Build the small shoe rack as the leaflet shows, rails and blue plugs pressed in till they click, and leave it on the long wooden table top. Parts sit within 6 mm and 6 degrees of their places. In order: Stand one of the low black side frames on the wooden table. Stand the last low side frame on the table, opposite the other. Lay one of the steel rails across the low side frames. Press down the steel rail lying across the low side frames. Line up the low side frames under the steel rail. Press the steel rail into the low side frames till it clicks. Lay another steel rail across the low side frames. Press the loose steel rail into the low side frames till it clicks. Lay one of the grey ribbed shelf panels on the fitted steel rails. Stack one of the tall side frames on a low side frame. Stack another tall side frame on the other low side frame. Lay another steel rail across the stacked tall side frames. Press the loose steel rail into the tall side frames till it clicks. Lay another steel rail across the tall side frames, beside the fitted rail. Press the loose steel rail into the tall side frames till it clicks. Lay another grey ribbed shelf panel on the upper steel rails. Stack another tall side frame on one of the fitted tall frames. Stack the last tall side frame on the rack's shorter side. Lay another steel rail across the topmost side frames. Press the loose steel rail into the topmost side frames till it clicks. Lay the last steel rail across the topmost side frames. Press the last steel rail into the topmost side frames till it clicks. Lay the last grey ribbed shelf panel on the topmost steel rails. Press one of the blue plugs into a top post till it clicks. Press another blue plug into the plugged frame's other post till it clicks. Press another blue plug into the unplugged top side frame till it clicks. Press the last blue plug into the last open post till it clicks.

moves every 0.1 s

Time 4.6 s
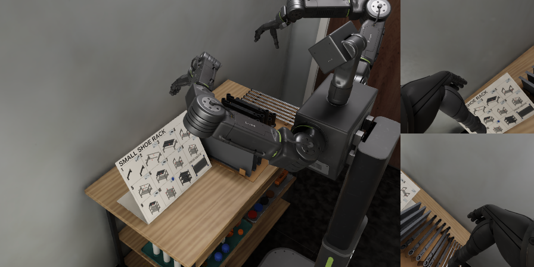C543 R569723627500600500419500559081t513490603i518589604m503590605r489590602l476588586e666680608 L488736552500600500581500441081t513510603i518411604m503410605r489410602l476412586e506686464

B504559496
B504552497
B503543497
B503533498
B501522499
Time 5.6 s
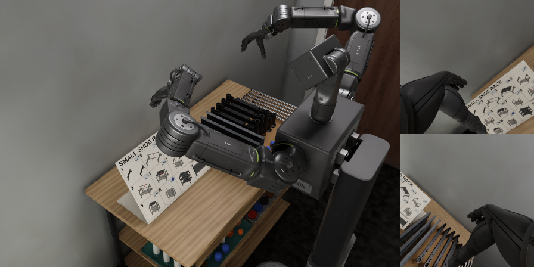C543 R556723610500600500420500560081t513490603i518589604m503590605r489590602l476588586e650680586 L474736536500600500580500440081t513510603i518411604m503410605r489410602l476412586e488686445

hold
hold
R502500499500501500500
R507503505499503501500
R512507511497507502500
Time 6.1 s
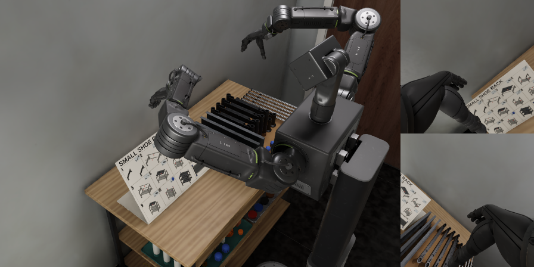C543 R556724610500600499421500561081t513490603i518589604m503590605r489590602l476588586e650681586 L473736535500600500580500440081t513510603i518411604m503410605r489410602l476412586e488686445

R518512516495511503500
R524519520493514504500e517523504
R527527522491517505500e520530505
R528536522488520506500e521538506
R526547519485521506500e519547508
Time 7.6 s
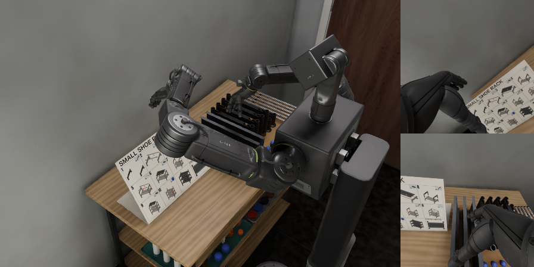C543 R536786586480584449456539581081t513490603i518589604m503590605r489590602l476588586e634742600 L473736535500600500580500440081t513510603i518411604m503410605r489410602l476412586e488686445

R438518408510487498500e406500504
R449512414516486499500e406486498
R460508425521486500500e409474491
R470506439525486502500e416464485
R478504454527487504500e425457480
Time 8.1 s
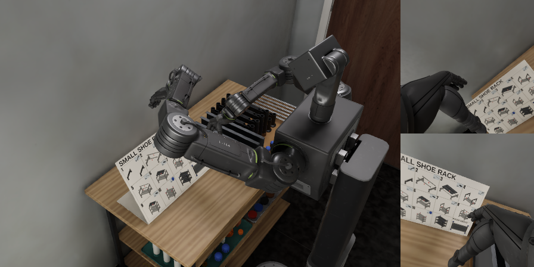C543 R516791554489595470440518578081t513490603i518589604m503590605r489590602l476588586e595736599 L473736535500600500580500440081t513510603i518411604m503410605r489410602l476412586e488686445

R484503469528488506500e435454476
R487500483528489507500e445452474
R490498494527490508500e455454473
R492495502525492508500e462457471
R493493507522493508500e471462474
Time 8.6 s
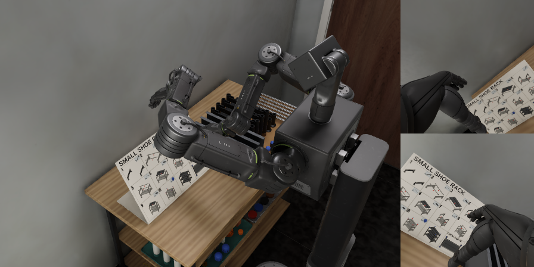C543 R510791550481598506429482568081t513490603i518589604m503590605r489590602l476588586e572717588 L473736535500600500580500440081t513510603i518411604m503410605r489410602l476412586e488686445

R494492510518494507500e479468478
R496492510514495505500e486475483
R498494508510497504500e490483487
Re494490492
hold
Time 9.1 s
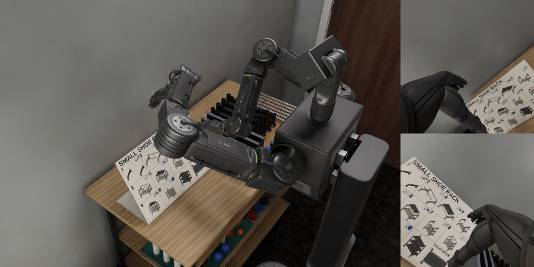C543 R508788554473594521427466560081t513490603i518589604m503590605r489590602l476588586e565707581 L473736535500600500580500440081t513510603i518411604m503410605r489410602l476412586e488686445

R501499500501500500500
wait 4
R502499499
hold
hold
R502499500
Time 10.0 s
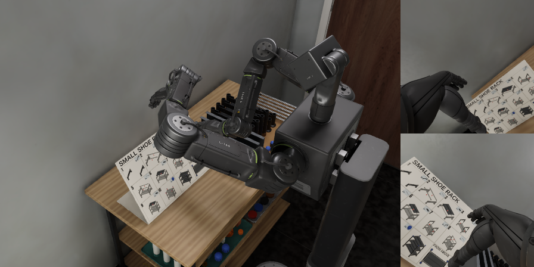C543 R508788554474594522427466560081t513490603i518589604m503590605r489590602l476588586e565706580 L473736535500600500580500440081t513510603i518411604m503410605r489410602l476412586e488686445

hold
hold
R502520500t500505501i500495501m500495500r500495500l500497502e494513497 L501522494501500502500t500496501i500505501m500505500r500505500l500503502
R501541500e489530494 L501545488502501503500
R501558499i500495501m500495500r500495500l500497502e486546491 L500564483503501504500i500505501m500505500r500505500l500503502
R500562499t500506500i500495500m500495500r500495500l500496502e494557496 L499568482504501505500t500494500i500505500m500505500r500505500l500504502e492520492
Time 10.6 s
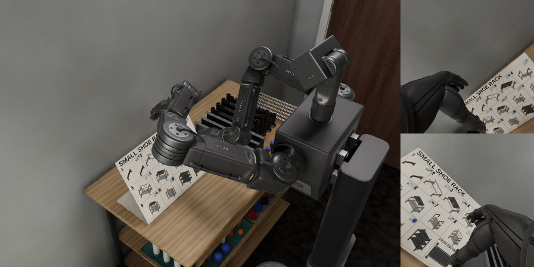C543 R508802554474594522427466560077t513495604i518584605m503584605r490585602l476585588e562714579 L473750531497600502580504440078t513506604i518416605m503416605r490415602l476415588e485691442

R501563499t500506500i500495500m500495500r500495500e503565500 L500569482504501505500t500494500i500505500m500505500r500505500e488536490
R503564500i500496500m500495500r500495500l500497502e513572503 L502568482504501505500t500495500i500504500m500505500r500505500l500503502e489540493
R503563500t500505500i500496500m500495500r500495500e520575502 L502568483504500505500t500495500i500504500m500505500r500505500e488546492
R503563500t500506500i500495500m500495500r500495500l501497501e525575497 L501568483504500505500t500494500i500505500m500505500r500505500l501503501e491543495
R502563500t500506500m500495500r500495500l501495502e528572492 L501569483504501505500m500505500r500505500l501505502e493545496
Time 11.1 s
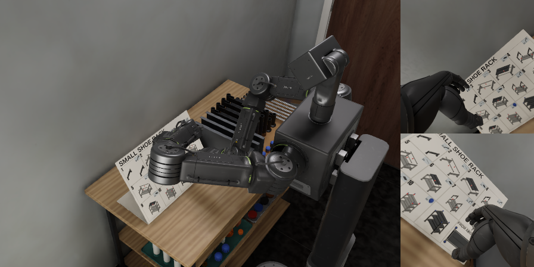C543 R508828554474594522427466560060t513504604i518575605m503577605r490576602l477578591e567743579 L472780524489599508579513440061t513497604i518424605m503423605r490423602l477422591e481706439

R502562500t500506500i500496500m500495500r500495500l500494502e529567486 L501569482504501505500t500495500i500504500m500505500r500505500l500506502
R503554501t500505500i500495500m500495500r500495500l500495501e526556484 L501569482504501505500t500495500i500505500m500505500r500505500l500505501e498555491
R503543501t500505500m500495500r500495500l500495500e521542484 L500568482504501505500t500495500m500505500r500505500l500505500
R503526501t500505500i500495500m500495500r500495500l500496500 L500568482504501505500t500495500i500505500m500505500r500505500l500504500
Rt500505500i500495500m500495500r500495500l500496500 L499568481504501505500t500495500i500505500m500505500r500505500l500504500
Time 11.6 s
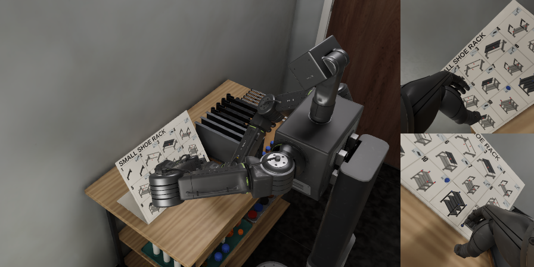C543 R508848554474594522427466560045t513511604i518569605m503569605r490569602l477570592e576765573 L471809517483598514576522439047t513490604i518431605m504431605r490431602l477430592e480727436

Ri500495500m500495500r500495500l500496500 L500569482504501505500t500495500i500505500m500505500r500505500l500504500e509549500
R501500500t500504500i500495500m500495500r500495500l500496500 L500569482504501506500i500505500m500505500r500505500l500504500e511547503
R501500500t500504500i500495500m500495500r500495500l500496500 L500569483504501506500t500496500i500505500m500505500r500505500l500504500e513546506
Rt500504500i500495500m500495500r500495500l500496500 L500567483504501505500t500496500i500505500m500505500r500505500l500504500e515546507
Rt500504500i500495500m500495500r500495500l500496500 L500559485504500505500t500496500i500505500m500505500r500505500l500504500e516541507
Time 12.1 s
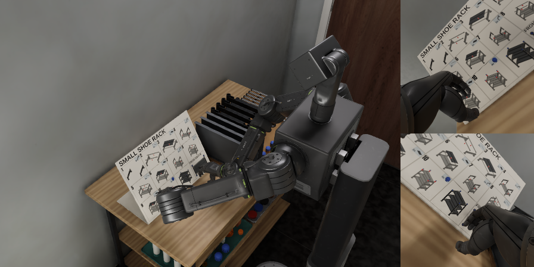C543 R508848554474594522427466560032t513517604i517561605m504561605r490561602l477564592e576766572 L471838510476595519574531440033t513484604i517439605m504439605r490438602l477436592e485747436

Rt500504500i500494500m500495500r500495500l500496500 L500547488503500504500t500496500i500505500m500505500r500505500l500504500e515534507
Rt500504500i500495500m500495500r500495500l500496500 L500529492t500496500i500505500m500505500r500505500l500504500e510521506
Rt500504500i500494500m500495500r500495500l500496500 Lt500496500i500506500m500505500r500505500l500504500
Rt500504500i500494500m500495500r500495500l500495500 Lt500496500i500506500m500505500r500505500l500505500
Rt500504500i500494500m500495500r500495500l500495500 Lt500496500i500506500m500505500r500505500l500505500
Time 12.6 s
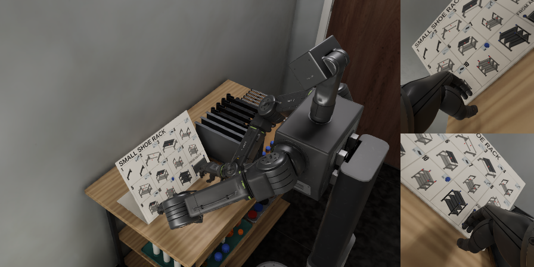C543 R508848554474594522427466560018t513522604i517553606m504554605r490554602l477557592e576766572 L470848507474594521573534440020t513479605i517447606m504446605r490446602l477443592e489756438

Rt500504500i500494500m500495500r500495500l500495500 Lt500495500i500506500m500505500r500505500l500505500
Rt500504500i500494500m500495500r500495500l500495500 Lt500495500i500506500m500505500r500505500l500505500
Rt500505500i500494500m500495500r500495500l500495500 Lt500495500i500506500m500505500r500505500l500505500
Rt500505500i500494500m500495500r500495500l500494500 Lt500495500i500506500m500505500r500505500l500506500
Rt500505500i500495500m500495500r500495500l500494500 L501498501t499495500i500505500m500505500r500505500l500506500
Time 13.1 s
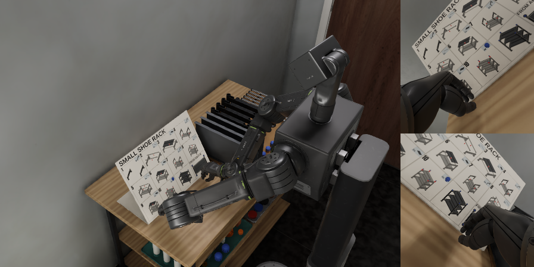C543 R508848554474594522427466560004t513529605i518544606m504546606r490546602l477549592e576766572 L470848507474594521573534440005t513472605i518455606m504454605r490454602l477451592e489756438

Rt500505500m500495500r500495500l500494500 Lt499495500i500504499m500505500r500505500l500506500
Rt500505500m500496500 Lt500495500m500504500
Rt499505500 Lt500495500
Ri500499500
Rt501512495i499493497m500496498 Lt501488495i499507497m500504498
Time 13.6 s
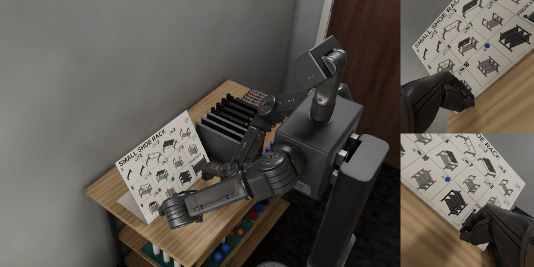C543 R508848554474594522427466560000t512534605i518543606m504542606r490542602l477544592e576766572 L470848508474594521573534440000t512466605i518457605m504458606r490458602l477456592e489756438

Rt503525488i499485494m500493496 Lt504473486i498515493m500507496
Rt504526486i498484493 Lt504471484i498517492m501508495
R499500501t503519491i500487494m501495497 L500500501t503482491i499512495m501505497
R494505505t503507497i501494498m501499499e502506496 L494504505t502494497i498506498m500502499
R488509510t502499500i501500500m501501500e504511492 L488509510t500503500i498501500m498500500
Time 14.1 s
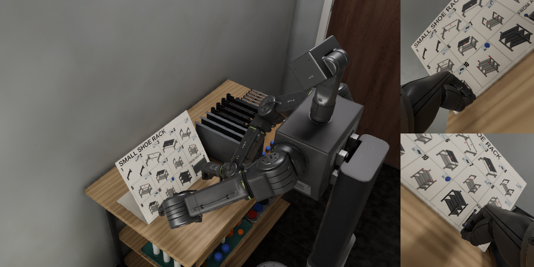C543 R507849555474594522427466560000t511536603i516541605m503541605r490542602l477544592e576766572 L469849509473594521573534440000t513461602i520458605m504459605r490458602l477456592e489756439

R485512513t502500499e506514490 L485512513i497500500
R485511514e505513489 L485511513t500501500
R486508513 L486508512
R487505512 L487504512
R488502511m500499500 L488502510
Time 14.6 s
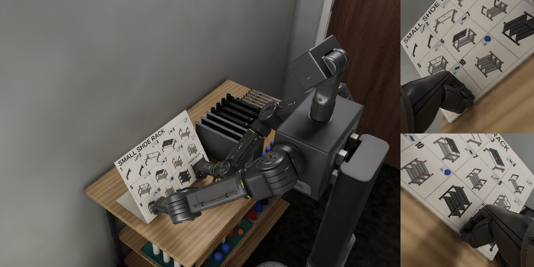C543 R500853560474594522427466560000t511535603i518541605m504541605r490542602l477544592e578771568 L462853514474594521573534440000t512464603i518458606m503459605r490458602l477456592e491759445

R490501509 L490500510
R491500509 L490500508
R491500509 L491499508
R491499508 L492499508
R492499507 L493499507
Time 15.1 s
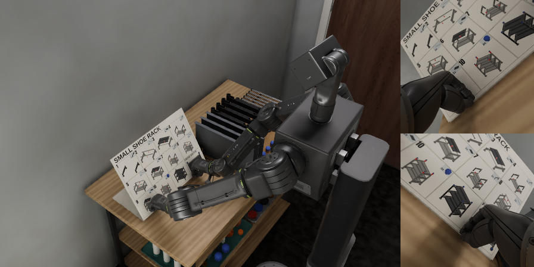C543 R496854564474594522427466560000t512534603i518541605m503540605r490542602l477544592e576771566 L458853518474594521573534440000t512464603i518458606m503459605r490458602l477456592e491760448

R495499505 L495499505
R500498501 L500498501
R509493494 L509493494e496494495
R518486487 L518486486t500499499i500501499e492488485
R528478478 L528478478e489483474
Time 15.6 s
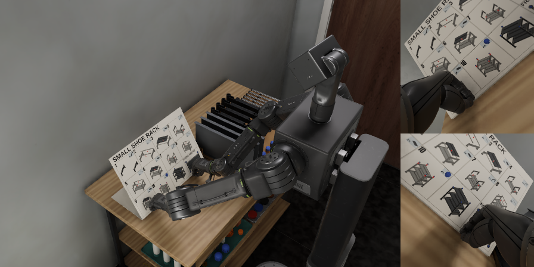C543 R498851562474594522427466560000t511534603i518541605m503541605r490542602l477544592e577770568 L460851516473594521573534440000t511464603i518458605m503459605r490458602l477456592e490759447

R533475475e513492522 L532475475e490483470
R526481480 L525481481e494488478
R514490490 L514490489i501499500e497493490
Lt500499499e499498497
hold
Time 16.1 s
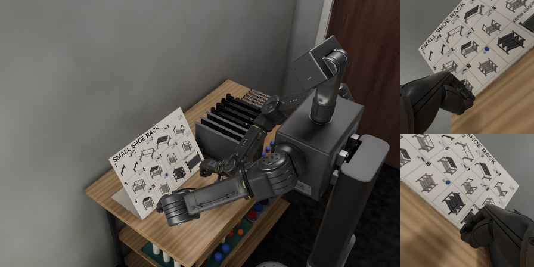C543 R505845556474594522427466560000t512534603i518541605m503541605r490542602l477544592e580768574 L468845510473594521573534441000t511465602i519460605m503459605r490458602l477456592e488754439

hold
hold
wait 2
L502499499
hold
hold
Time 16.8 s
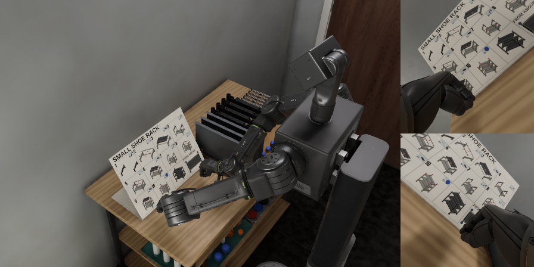C543 R505845556474594522427466560000t512534603i518541605m503541605r490542602l477544592e580768574 L468845510474594521573534440000t511465602i519460605m503459605r490458602l477456592e488754439

hold
Li501497501
Lt500505502i501490503m500497501r500501499
Lt500518504i503475504m499486504r501508491l502502498
Lt497536503i504460501m500467504r503514474l508513486
Lt500541499i501460497m502460501r503509461l508515469
